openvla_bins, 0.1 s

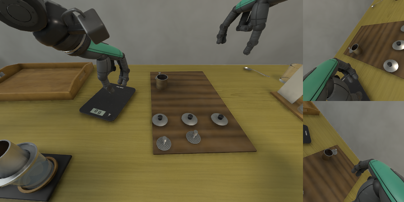R 238 -165 339, 0 72 69, -34 -65 68, 74, tips 15 2 124, 24 92 125, 6 91 125, -10 40 66, -21 39 59. L -100 -47 339, 0 72 70, -49 61 -63, 29, tips 15 -24 124, 24 -68 126, 6 -68 125, -10 -40 66, -21 -39 59. Base. Head 0 24. Camera 527, 0 -73 -69

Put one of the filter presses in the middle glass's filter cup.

128 128 128 128 128 128 198 128 128 128 128 128 128 128 128 128 128 128 128 128 128 128 140 140 128 126 132 130 64 128 132 129 129 126 129 128 126 129 128 128 130 128 128 130 128 128 128 128 128
